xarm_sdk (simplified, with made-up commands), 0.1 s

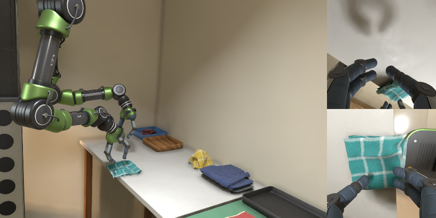R 346 -75 862, 18 2 -98, -97 -15 -18, 40, tips 0 -29 145, 12 28 147, -12 28 147. L 438 113 912, -12 -13 -98, 73 -68 0, 15, tips 0 16 145, 12 -16 147, -12 -15 147. Base. Camera -37 -1337 1376, 42 89 -20, 91 -42 6
right.set_servo_cartesian([345.8, -75.0, 862.2, -169.8, -0.3, -81.5])
right.set_gripper_position(270)
right.move_thumb(0.0, -29.4, 145.4)
right.move_index(11.5, 28.0, 146.5)
right.move_middle(-11.5, 27.7, 146.5)
left.set_servo_cartesian([438.1, 113.1, 911.6, -180.0, 10.2, 46.9])
left.set_gripper_position(100)
left.move_thumb(0.0, 16.2, 145.4)
left.move_index(11.5, -15.9, 146.5)
left.move_middle(-11.5, -15.5, 146.5)
base.move(0.0, 0.0, 0.0)

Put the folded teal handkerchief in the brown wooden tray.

right.set_servo_cartesian([325.7, -82.6, 871.1, -161.4, 0.1, -81.5])
right.set_gripper_position(280)
right.move_thumb(0.0, -30.3, 145.3)
right.move_index(11.5, 29.1, 146.4)
right.move_middle(-11.5, 28.8, 146.4)
left.set_servo_cartesian([437.7, 112.7, 911.8, -179.9, 10.2, 46.9])
left.set_gripper_position(102)
left.move_thumb(0.0, 16.4, 145.5)
left.move_index(11.5, -15.9, 146.8)
left.move_middle(-11.5, -15.5, 146.3)
base.move(0.2, 0.0, 0.0)
